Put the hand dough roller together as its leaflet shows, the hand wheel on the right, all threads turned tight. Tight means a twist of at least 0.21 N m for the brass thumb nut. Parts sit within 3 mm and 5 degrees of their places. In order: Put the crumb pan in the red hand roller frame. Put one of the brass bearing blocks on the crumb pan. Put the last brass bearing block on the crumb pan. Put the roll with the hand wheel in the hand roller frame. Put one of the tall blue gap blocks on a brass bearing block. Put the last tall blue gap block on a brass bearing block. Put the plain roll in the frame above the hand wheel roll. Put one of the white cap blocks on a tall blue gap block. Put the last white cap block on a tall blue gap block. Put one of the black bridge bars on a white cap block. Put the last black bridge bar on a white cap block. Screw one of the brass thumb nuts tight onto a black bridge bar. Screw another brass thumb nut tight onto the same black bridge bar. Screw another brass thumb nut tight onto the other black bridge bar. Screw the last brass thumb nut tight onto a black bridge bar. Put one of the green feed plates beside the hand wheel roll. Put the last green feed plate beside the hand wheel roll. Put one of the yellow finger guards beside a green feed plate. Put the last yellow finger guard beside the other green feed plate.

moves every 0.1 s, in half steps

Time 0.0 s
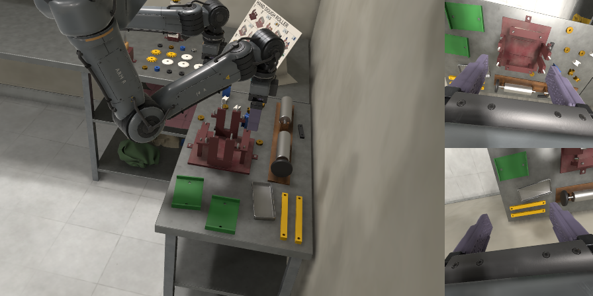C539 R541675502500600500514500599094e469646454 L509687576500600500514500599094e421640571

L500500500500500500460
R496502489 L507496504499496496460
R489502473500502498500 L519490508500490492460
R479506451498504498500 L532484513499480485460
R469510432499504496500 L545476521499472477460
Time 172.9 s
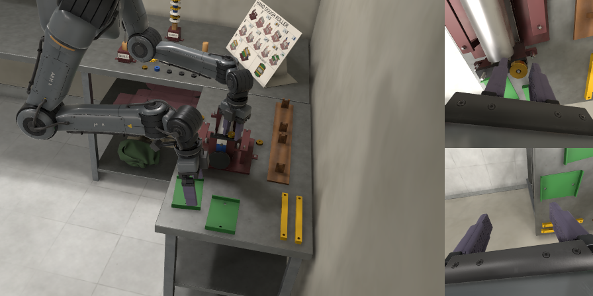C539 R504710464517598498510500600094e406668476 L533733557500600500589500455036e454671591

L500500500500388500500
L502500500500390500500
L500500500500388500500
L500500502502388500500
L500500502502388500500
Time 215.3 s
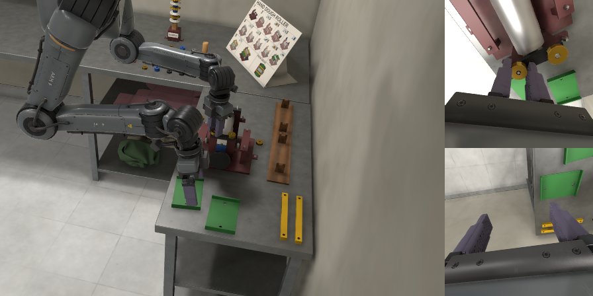C539 R504710464517598498510500600094e406668476 L519733560500600501570500429025e440674592

L497500493498614502500
L497500495498606502511
L497500495500564500500e508498491
L496500497500522500500
hold
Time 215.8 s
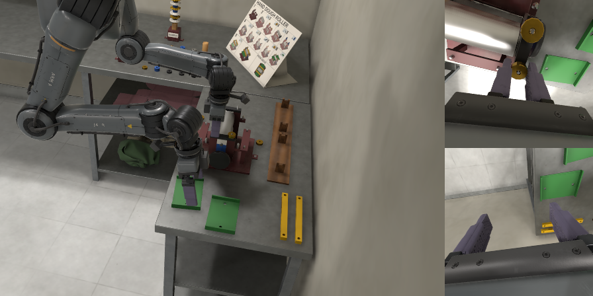C539 R504710464517598498510500600094e406668476 L519733559500600501494501400032e444673590

hold
hold
L502500500500492500500
L500500500500452500500
L500500500500410500500
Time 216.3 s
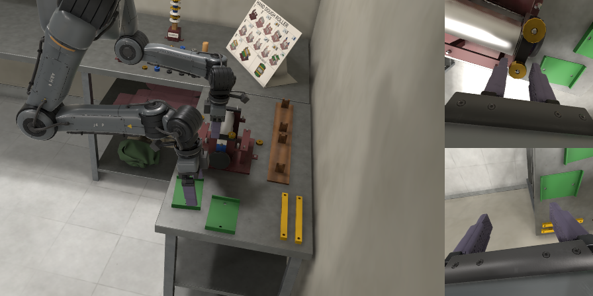C539 R504710464517598498510500600094e406668476 L519733559500600500510500401036e443674590

L500500500500392500500
L500500500500388500500
L500500500500388500500
L500500502500388500500
L500500502500390500500
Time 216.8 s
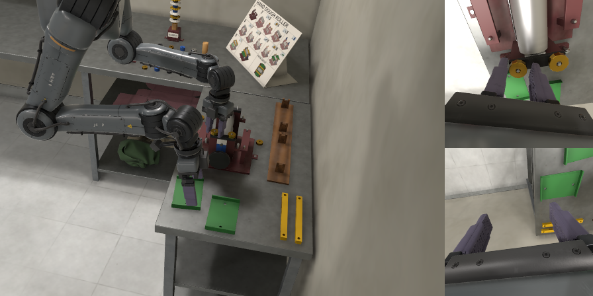C539 R504710464517598498510500600094e406668476 L518733559499600500592500460036e438675592

L500500500500390500500
L500500500502388500500
L500500500502388500500
L500500500500390498500
L500500500500390498500
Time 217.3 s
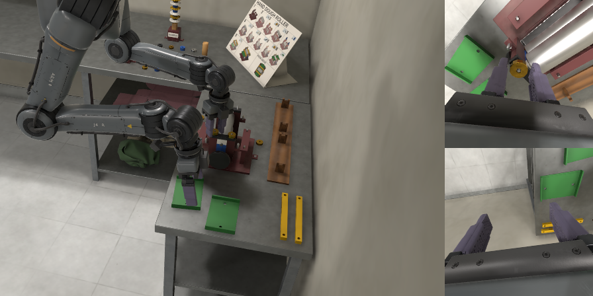C539 R504710464517598498510500600094e406668476 L519733559500600500585500553036e435675594

L500500500500388500500
L500500500500388500500
L500500500500390500500
L500500500500388500500
L500500500500388500500
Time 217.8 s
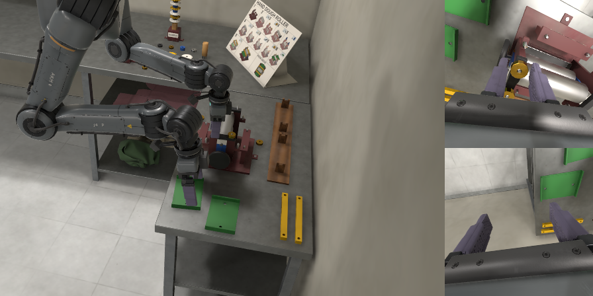C539 R504710464517598498510500600094e406668476 L518733559500600500495500600036e436675595

L500500500502388500500
L500500500502390502500
L500500500500390500500
L500500498500388500500
L500498498500396500484
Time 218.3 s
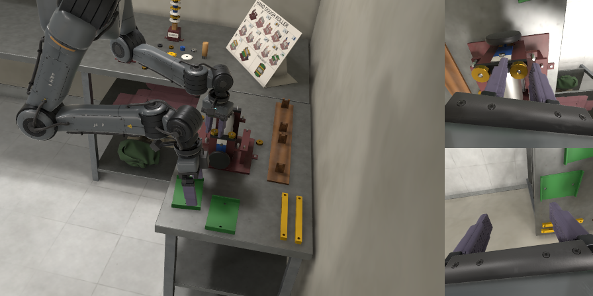C539 R504710464517598498510500600094e406668476 L518733559500600500410500543036e440674594

L500500500500436500500
L500500502
hold
hold
L500500500500500500500
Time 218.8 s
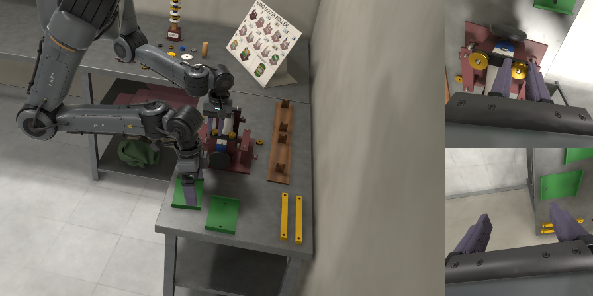C539 R504710464517598498510500600094e406668476 L518733559500600500400500505025e442674594

hold
hold
L500500500500548500500
L500500500500596500500
L500500500500610500500
L500500500500612500500
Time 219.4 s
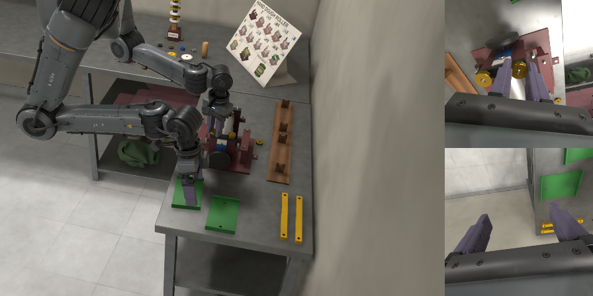C539 R504710464517598498510500600094e406668476 L518733559500600500425500567025e439675595

L502500500500612500500
L502500500500612500500
L502500498500612500500
L502500498500612500500
L502500498498612500500
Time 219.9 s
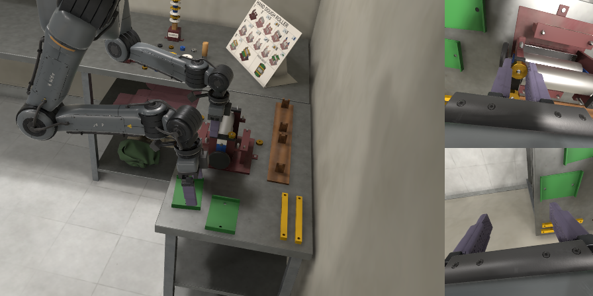C539 R504710464517598498510500600094e406668476 L518733560500600500523500597025e435675596

L502500498498612500500
L503500496500610500500
L503500496500610500500
L503500496498612500500
L503500496498612502500
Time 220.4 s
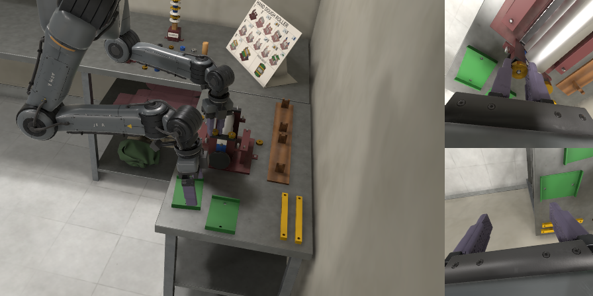C539 R504710464517598498510500600094e406668476 L518733560500600500596500526025e435675594

L503500496500612502500
L501500496500612500500
L501500496500610500500
L501500496500612500500
L501500496498612500500
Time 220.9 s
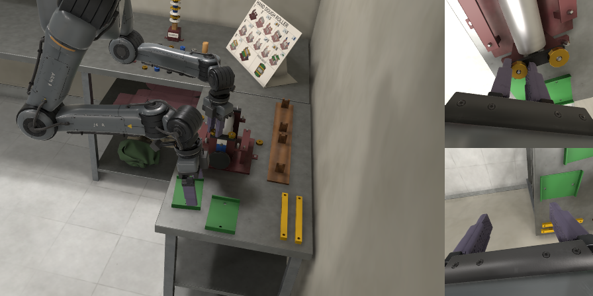C539 R504710464517598498510500600094e406668476 L519733560500600500569500428025e439674592

L501500496500612500500
L499500496500612500500
L499500496500604502511
L499500496500564502500e511496496
hold
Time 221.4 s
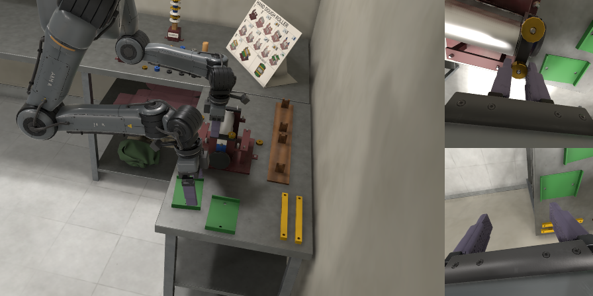C539 R504710464517598498510500600094e406668476 L519733560500600500494500400025e445673590

L498500498500502500500
hold
hold
L502500500500490500500
L502500500500450500500
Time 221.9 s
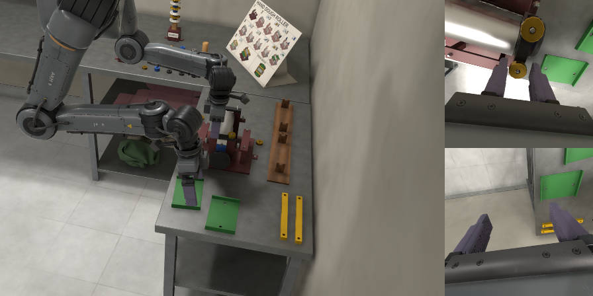C539 R504710464517598498510500600094e406668476 L519733559500600500502500400036e444673590

L500500500500408500500
L498500500500390500500
L500500500500386500500
L502500502500386498500
L500500502500388498500
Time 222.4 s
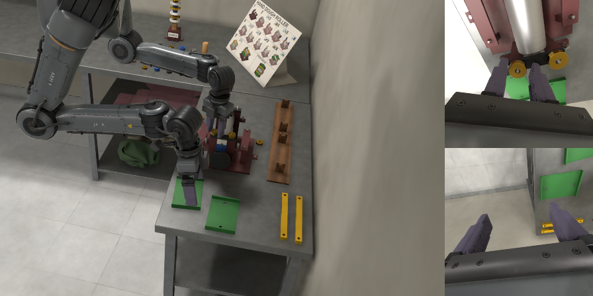C539 R504710464517598498510500600094e406668476 L519733559500600500588500453036e438674592

L498500500500388500500
L500500500500386500500
L500500500502386500500
L500500500502388500500
L500500500500388500500
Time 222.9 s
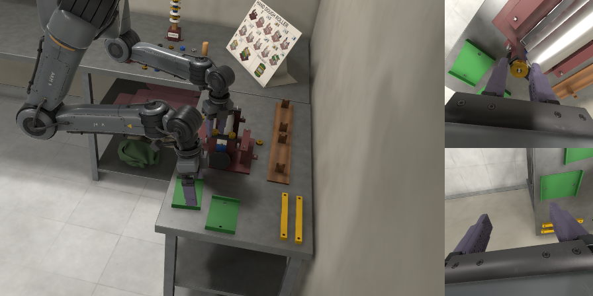C539 R504710464517598498510500600094e406668476 L518733559500600500589500547036e435675594

L500500500500386500500
L500500500500386500500
L500500500500386500500
L500500500500386500500
L500500500502388500500
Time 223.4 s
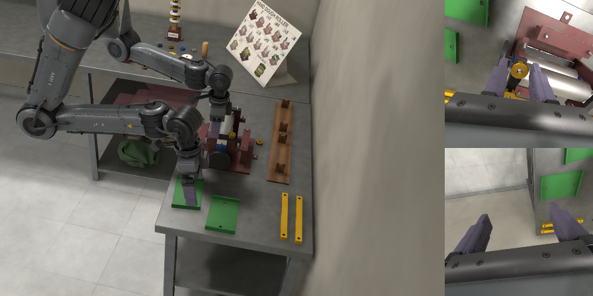C539 R504710464517598498510500600094e406668476 L518733559500600500489500599036e436675595

L500500500502388500500
L500500500500394500484
L500500500500434500500
hold
hold
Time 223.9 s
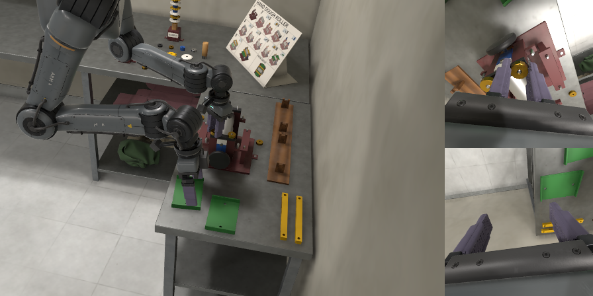C539 R504710464517598498510500600094e406668476 L518733559500600500433500574026e438674595

L500500500500500500500
hold
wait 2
L500500498500548500500
L500500498500596500500
L502500498500612500500
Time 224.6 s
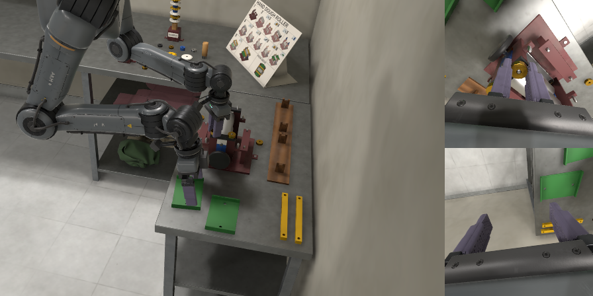C539 R504710464517598498510500600094e406668476 L518733559500600500463500593025e437675595

L502500498498612500500
L502500498498612500500
L502500498498614500500
L502500498498612500500
L503500496498612500500
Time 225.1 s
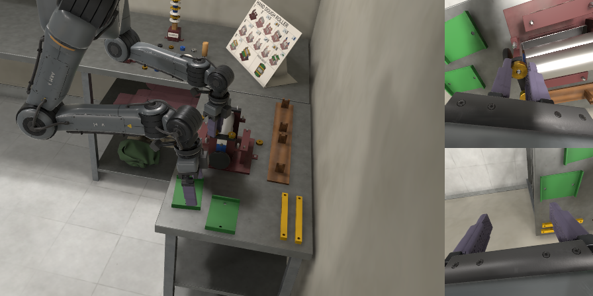C539 R504710464517598498510500600094e406668476 L518733560500600501564500577025e435675595

L503500496498612500500
L503500496498612500500
L503500496498612500500
L501500496500610502500
L501500496500598502500
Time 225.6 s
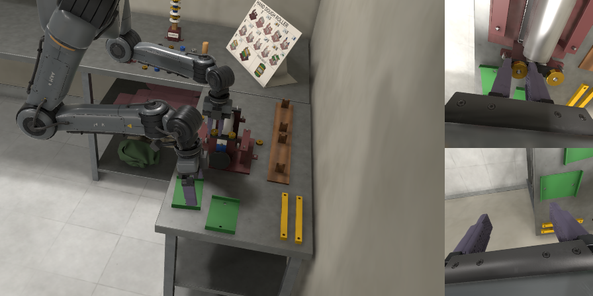C539 R504710464517598498510500600094e406668476 L518733560500600501598500481025e437674593

L501500496498584502500
L501500496498576500500
L501500496500576500500
L501500496500576500500
L501500496500572500500
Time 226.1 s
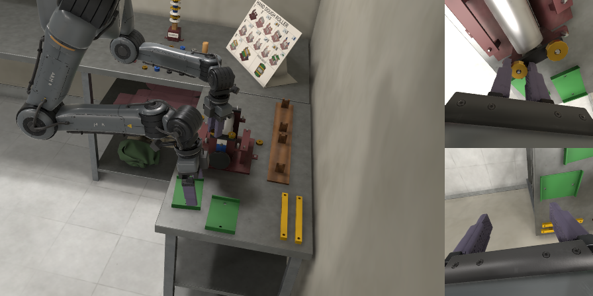C539 R504710464517598498510500600094e406668476 L518733559500600500559500419026e440674592

L500500498500546500500
L502500498498518500504
hold
hold
L502500498500500500500
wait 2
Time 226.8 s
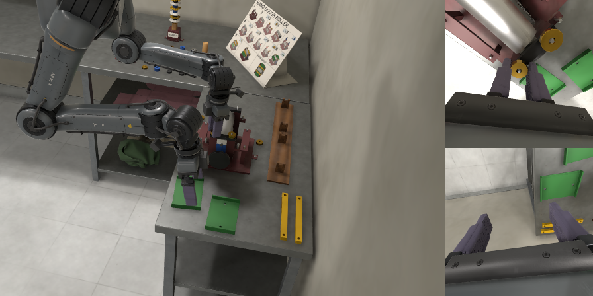C539 R504710464517598498510500600094e406668476 L518733559500600500541500409027e442674591

L502500498500500500510
L502500498500500500507
hold
hold
L500496500500484500500
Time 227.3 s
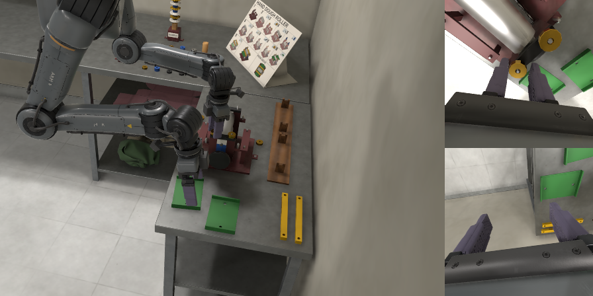C539 R504710464517598498510500600094e406668476 L518733559500600500541500409034e442674591

L500492500500456500500
L500488500500428500500
L500486500500406500500
L500484500500394500500
L500484500500392500500
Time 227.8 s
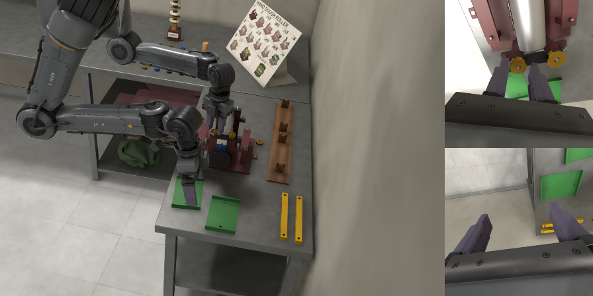C539 R504710464517598498510500600094e406668476 L518730559500600500591500458034e437674590

L500478502500414500500
L498466508500456500500
L497460526500476500512
L493464554502470500500
L486478577502456500500
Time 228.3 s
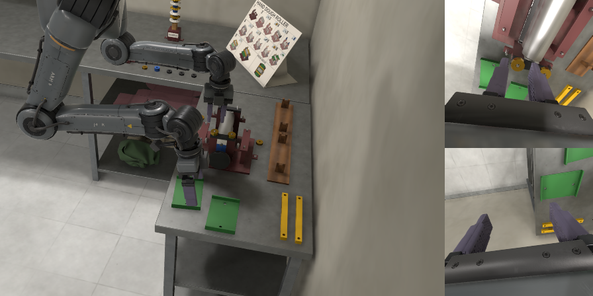C539 R504710464517598498510500600094e406668476 L518721565500600500600500508034e432674589

L485496593500446500500
L484512599500442500500
L484524597500442500500
L485532595500444500500
L485536593502446500500
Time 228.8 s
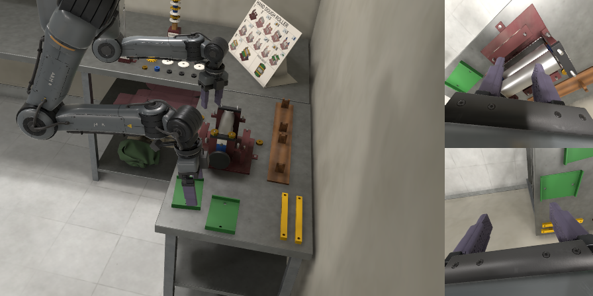C539 R504710464517598498510500600094e406668477 L513724591500600499581500558046e424675593

L487542591502446500500
L486548589500448500500
L487552585500450500500
L487558581502452500500
L488564577502454500500
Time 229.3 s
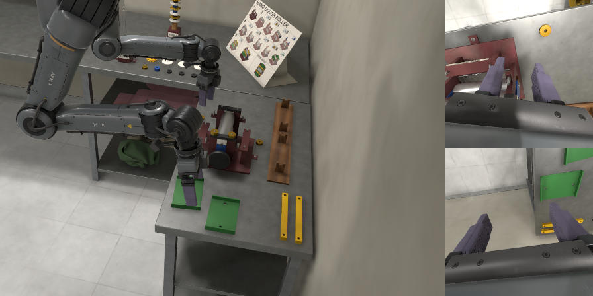C539 R504710464517598498510500600094e406668476 L510737613500600499548501588046e422675596

L489570571500458500500
L490574559500464500500
L493574544502474500500
L496566528502484498500
L497550514
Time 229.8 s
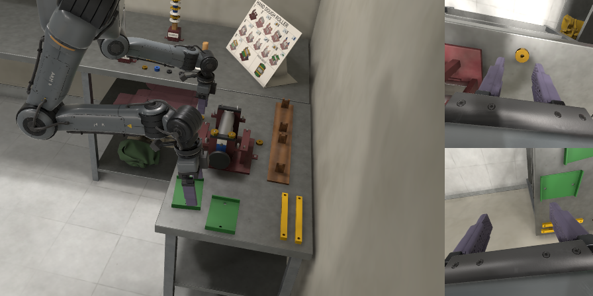C539 R504710464517598498510500600094e406668476 L507758630500600500515500599046e427675600

L500530502500498500500
hold
hold
L498500500
hold
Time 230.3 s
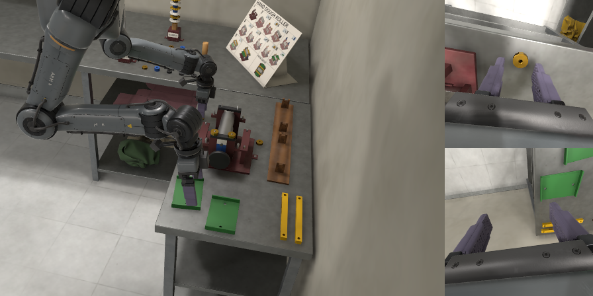C539 R504710464517598498510500600094e406668476 L507762631500600500514500599046e428675600

hold
L500514502e503502495
L497530505500502498500e508502500
L498534502e509500504
L500528502
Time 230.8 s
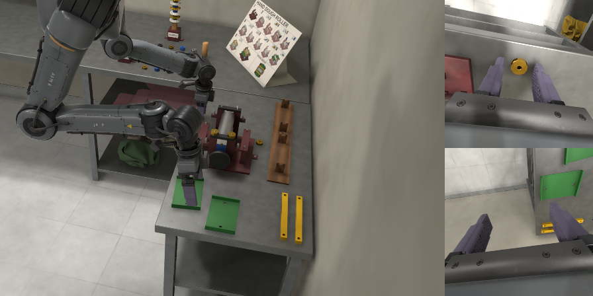C539 R504710464517598498510500600094e406668476 L506767631500600500515500599046e429675600

L502516500
hold
hold
L498500500500500500475
hold
hold
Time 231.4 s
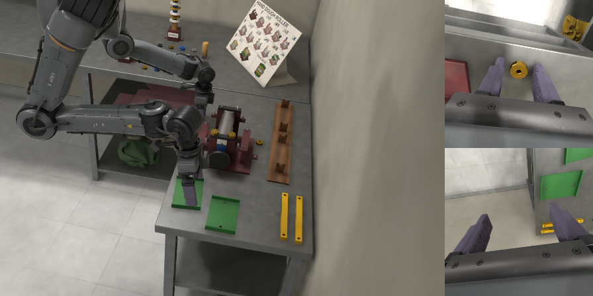C539 R504710464517598498510500600094e406668476 L506769631501600500515500599046e430675601

hold
hold
hold
hold
L500500500500500500493
L500500500500500500504
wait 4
L502482498500498500500
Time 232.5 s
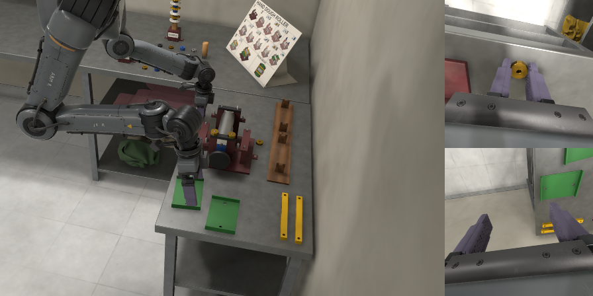C539 R504710464517598498510500600094e406668476 L506769631501600500515500599027e430675601

L505462497500492500500
L512442490500474500500
L522428482500452500500
L530424473502434502500
L533428470502426502500
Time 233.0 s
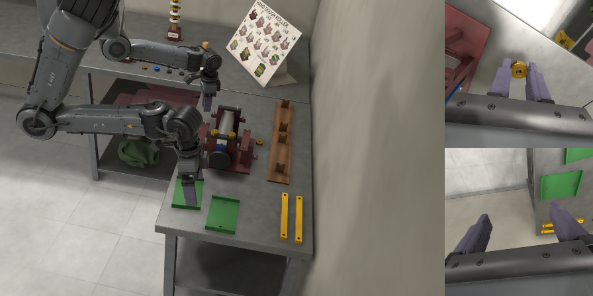C539 R504710464517598498510500600094e406668476 L512751626500600501474499596027e428675597

L535436470500424500500
L535442470500422500500
L537444471500422500500
L537448471500422500500
L537452471500422500500
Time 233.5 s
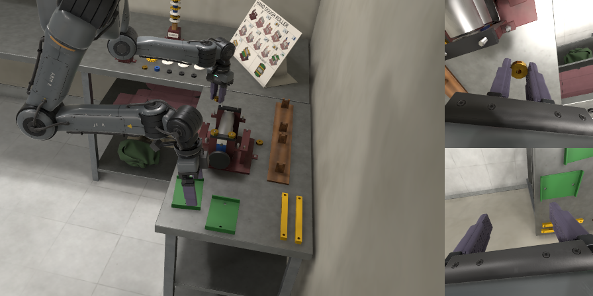C539 R504710464517598498510500600094e406668476 L522735618500600501415500552027e435675600

L535456468500422500500
L535458470500422500500
L535460470500422500500
L535464470500422500500
L535468470500422500500
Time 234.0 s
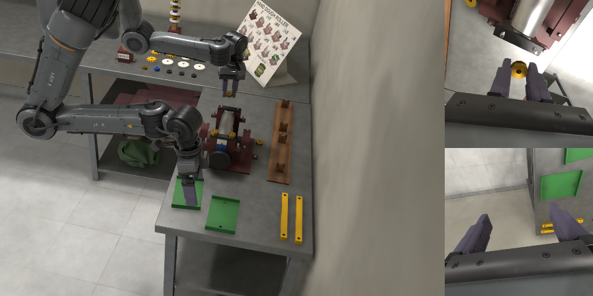C539 R504710464517598498510500600094e406668476 L530725610500600501401500487027e447673608

L533474470500422500500
L535480470498422500500
L533496470498428500500
L528512473500436500500
L518526483500460500500
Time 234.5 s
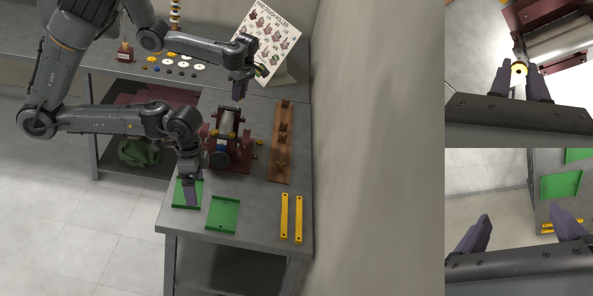C539 R504710464517598498510500600094e406668476 L540723602500600500435500424027e460669606

L507532493500482500500
L500522498
hold
hold
hold
L500500500
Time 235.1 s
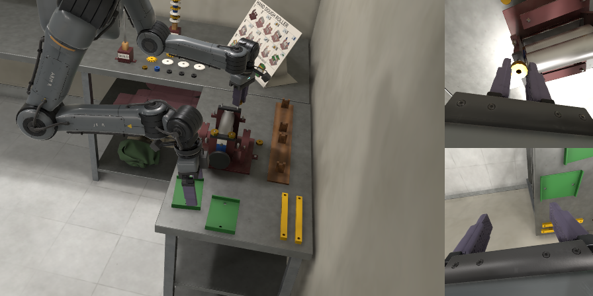C539 R504710464517598498510500600094e406668476 L540727602500600500438500421027e461669599

L500504500
L500508502
L500510500500500498500
L500510500
L500512500
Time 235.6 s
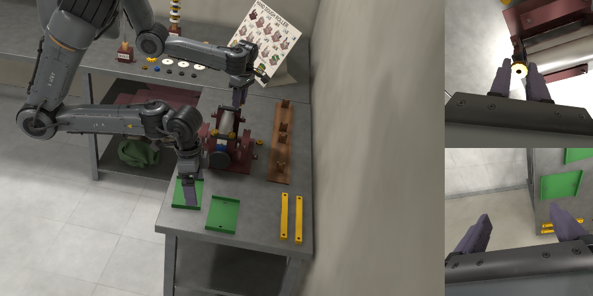C539 R504710464517598498510500600094e406668476 L540729602500600500438500421027e460669597

L500512500
L500510500
L500510500
L500508500
hold
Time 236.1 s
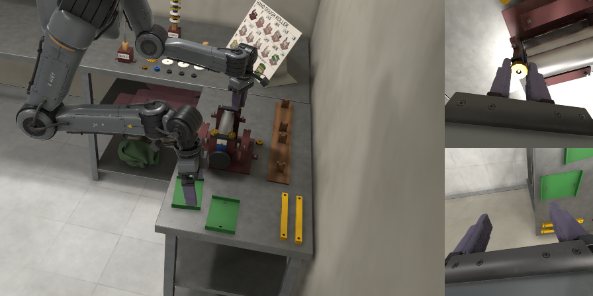C539 R504710464517598498510500600094e406668476 L540732602500600500438500421027e460669593

hold
L500500500500548500500
L500500500500596500500
L500500500502610500500
L500500502502610500500
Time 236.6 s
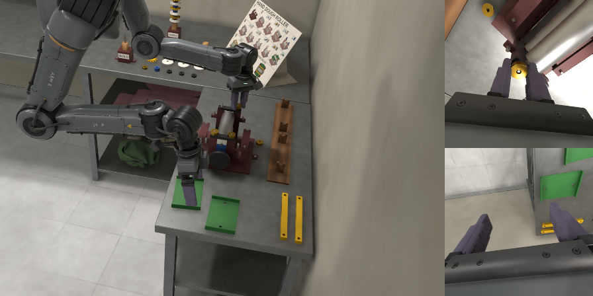C539 R504710464517598498510500600094e406668476 L540732602500600500406500466027e456670596

L500500502500612500500
L500500502500614500500
L500500502500612500500
L500500502500612500500
L502500502502612500500
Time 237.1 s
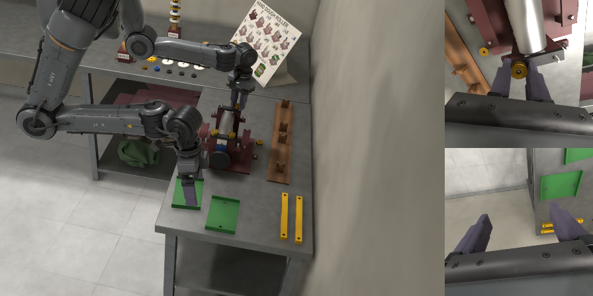C539 R504710464517598498510500600094e406668476 L540732602500600500418500557026e450672598

L502500502502612500500
L502500502500612500500
L502500502500612500500
L500500502500612500500
L500500502500612500504
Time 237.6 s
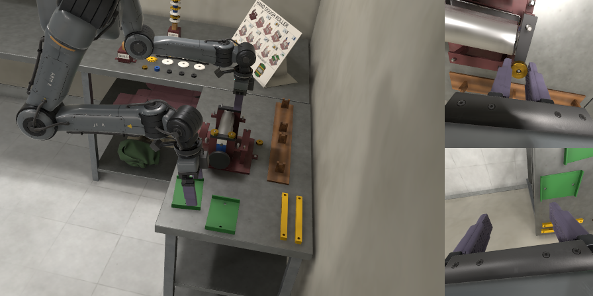C539 R504710464517598498510500600094e406668476 L540732602500600500522500598025e449673599

L502500502500610500500
L502500502500610500500
L502500502500612500500
L502500502500610500500
L502500502500610500500
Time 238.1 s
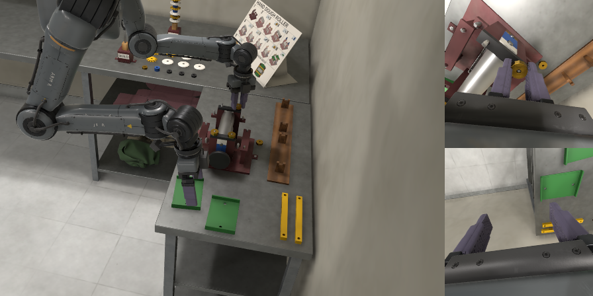C539 R504710464517598498510500600094e406668476 L540732602500600500596500528025e452672600

L502500502500610500500
L502500502500610500500
L502500500500612500500
L502500500500612500500
L502500500500610500500
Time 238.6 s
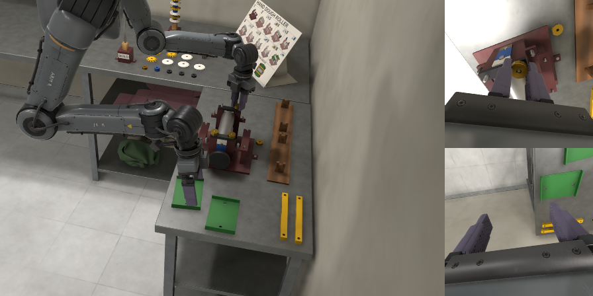C539 R504710464517598498510500600094e406668476 L540732602500600500571500429025e458669604

L502500500500610500500e519490516
L502500500500602500511e507496507
L502500500500564500500
L502500500500522500500
hold
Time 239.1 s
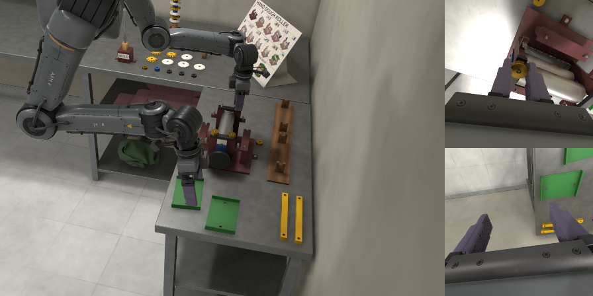C539 R504710464517598498510500600094e406668476 L540732602500600500507500400025e461668606

hold
hold
L500500500500492500500
L500500500500452500500
L500500500502410500500
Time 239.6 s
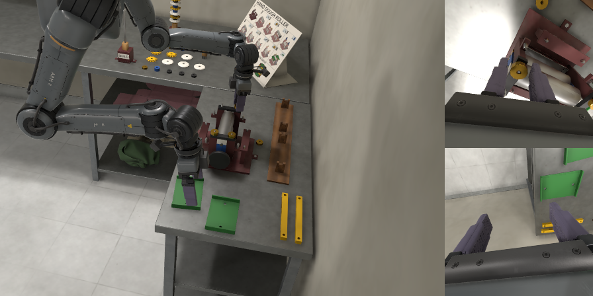C539 R504710464517598498510500600094e406668476 L540732602500600500523500403036e460668605

L498502500502392500500
L500500502500390498500
L500500502500390498500
L498500500500390500500
L500500500502390500500
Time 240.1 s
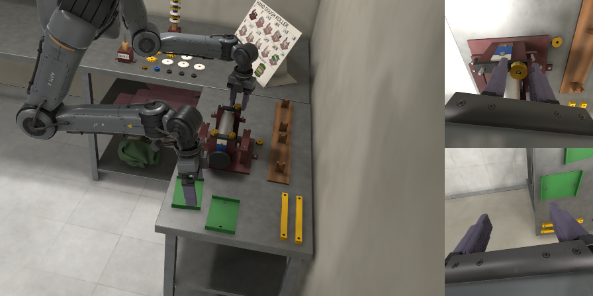C539 R504710464517598498510500600094e406668476 L540732602500600500596500472036e453671601

L500500500502390500500
L500500502500390500500
L498500500500390500500
L498500500502390500500
L500500500502390498500
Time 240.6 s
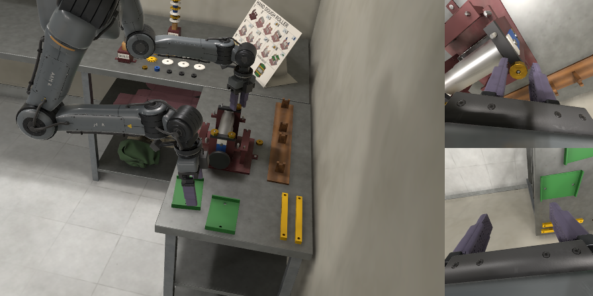C539 R504710464517598498510500600094e406668476 L540732602499600500571500570036e450672599

L500500500502390498500
L500500500500388500500
L500500498500388500500
L500500498500390500500
L500500500500390500500
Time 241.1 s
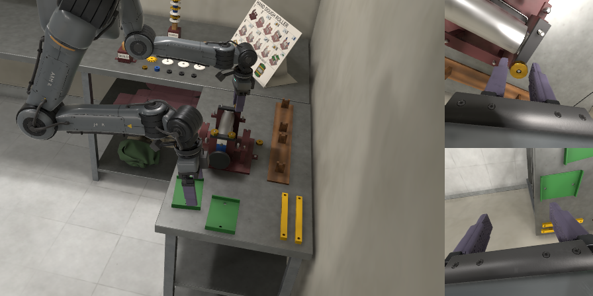C539 R504710464517598498510500600094e406668476 L540732602500600500473500596036e450672598

L500500500500390500500
L502500500502390500500
L502500498502390500500
L500500500500390500500e527492489
L500500500500390500500
